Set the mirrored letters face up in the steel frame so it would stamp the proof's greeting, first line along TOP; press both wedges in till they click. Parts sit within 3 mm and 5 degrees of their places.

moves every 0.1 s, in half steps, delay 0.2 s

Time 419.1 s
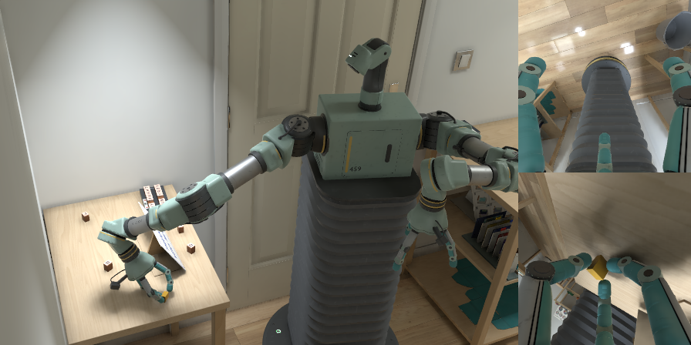C534 R437837579555581483497523597027t500473647i510506647m477513647e465753585 L607752536500600500420500440142t500582647i571459647m429459647e668709568

R509448500503516508500
R513454500508534520500
R520468497517558532500
R524480497526576541500e618504399
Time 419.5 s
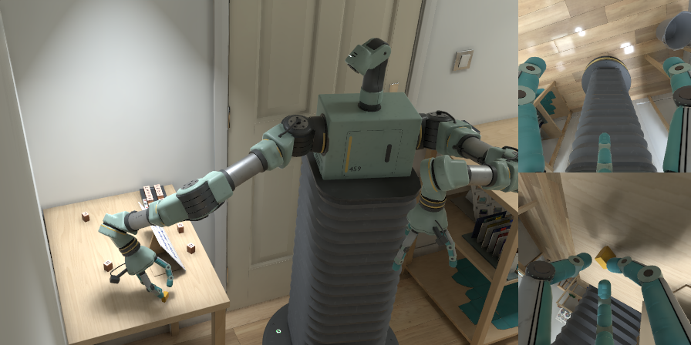C534 R437831579552583480501522597027t500474647i510506647m477513647e466748582 L607752536500600500420500440142t500582647i571459647m429459647e668709568

R528490494536588543500
R527494491546596542500
R525496491547592536500e665594441
R521496490541578526500e628586470
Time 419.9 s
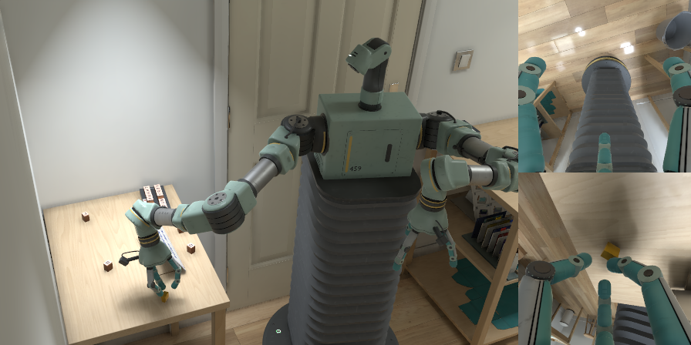C534 R440828577520596479542511590027t500474647i510506647m477513647e484745565 L607752536500600500420500440142t500582647i571459647m429459647e668709568

R514496494528554515500
R507498499517528506500
hold
hold
